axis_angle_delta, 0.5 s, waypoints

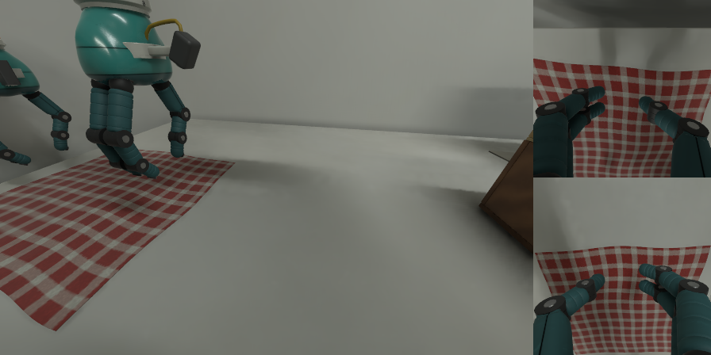R 428 141 885, 1 1 -100, -95 30 -1, 42, tips 0 -30 145, 12 29 146, -12 29 147. L 510 401 864, 0 0 -100, 96 -29 0, 42, tips 0 30 146, 12 -29 147, -12 -29 147. Base. Head 0 30. Camera 193 -1 987, 87 0 -50, 0 -100 0

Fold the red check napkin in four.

right position: -0.5 0.8 -6.3; rotation: -0.07 0.04 -1.00 0.5; gripper: 4.3; thumb: 0.0 0.0 0.0; index: 0.0 0.0 0.0; middle: 0.0 0.1 -0.1
left position: -0.8 0.9 -4.3; rotation: 0.43 0.03 -0.90 1.1; gripper: 4.2; thumb: 0.0 0.0 0.0; index: 0.0 0.0 0.0; middle: 0.0 0.0 0.0
base: 0.0 0.0 0.0
